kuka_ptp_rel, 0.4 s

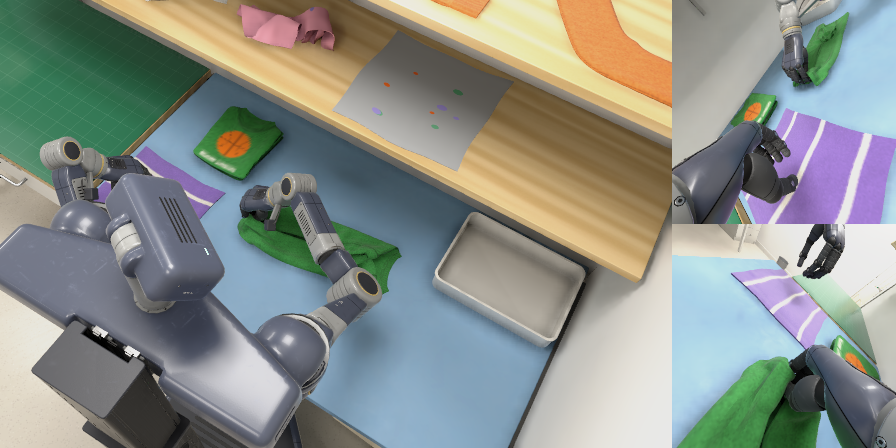R joints -3 56 -66 55 78 -63 -54, 468 142 816, 0 0 -100, -14 99 0, 0, tips 11 57 117, 21 53 124, 2 52 124, -13 50 122, -27 52 109. L joints 76 23 -21 105 51 -115 -63, 335 411 902, 0 0 -100, -83 56 0, 27, tips 15 -26 124, 21 -67 125, 4 -68 125, -12 -68 122, -28 -70 110. Torso joints 579. Base. Camera -202 -395 2224, 47 22 -86, 50 -87 6

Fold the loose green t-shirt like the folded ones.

R: PTP_REL {A1 2.58, A2 0.15, A3 1.04, A4 2.91, A5 0.80, A6 -2.18, A7 0.13}
L: PTP_REL {A1 0.06, A2 -0.05, A3 0.03, A4 0.08, A5 0.02, A6 -0.05, A7 -0.05}
